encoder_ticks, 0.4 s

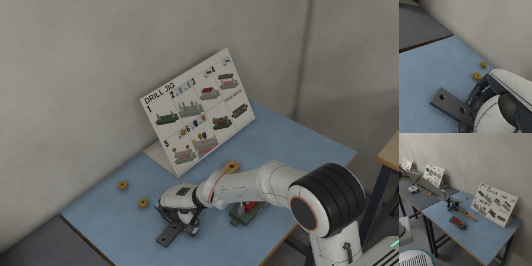R joints -5 18 119 63 16 -86, 634 124 -3, 3 2 -100, 90 43 4, 18, tips 24 38 153, 25 94 155, 9 62 100, -14 57 90, -30 56 81. Torso joints 472. Base. Camera -98 388 1082, 67 -32 -67, -47 -88 -4
1988,2253,3403,2764,2229,1069,18,24,38,153,25,94,155,9,62,100,-14,57,90,-30,56,81,472,0,0,2048

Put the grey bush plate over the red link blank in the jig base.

2028,2168,3398,2522,2311,1253,3,26,56,148,28,78,149,9,62,94,-14,58,83,-30,58,75,472,0,0,2048
